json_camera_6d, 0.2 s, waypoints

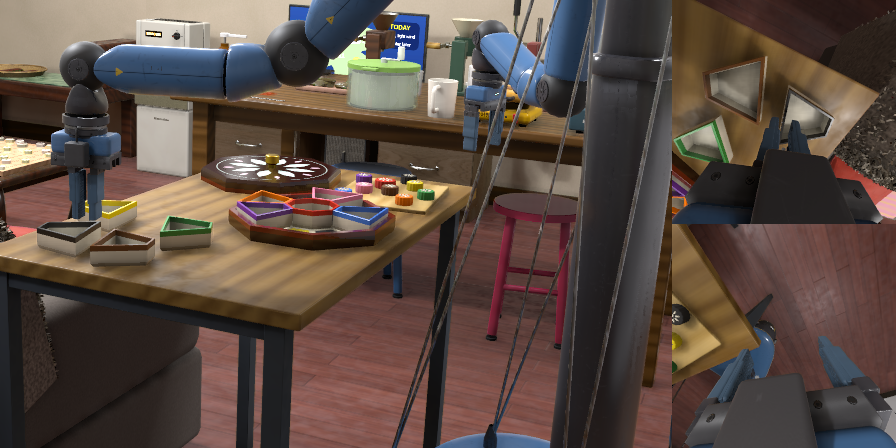R 317 -178 2221, -5 96 26, 61 -18 77, 94. L -388 -21 1596, -5 96 26, -98 -9 15, 16. Base. Camera 480, 5 -96 -26
{"right": {"position": [0.317, -0.178, 2.221], "rotation": [-0.791, -0.198, 0.579, 0.610, -0.180, 0.772], "gripper": 0.094}, "left": {"position": [-0.388, -0.021, 1.596], "rotation": [-0.171, 0.247, -0.954, -0.984, -0.092, 0.152], "gripper": 0.016}, "base": [0.000, 0.000, 0.000]}

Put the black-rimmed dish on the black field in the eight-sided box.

{"right": {"position": [0.317, -0.178, 2.221], "rotation": [-0.791, -0.198, 0.579, 0.610, -0.180, 0.772], "gripper": 0.094}, "left": {"position": [-0.388, -0.010, 1.599], "rotation": [-0.171, 0.247, -0.954, -0.984, -0.092, 0.152], "gripper": 0.016}, "base": [0.000, 0.000, 0.000]}
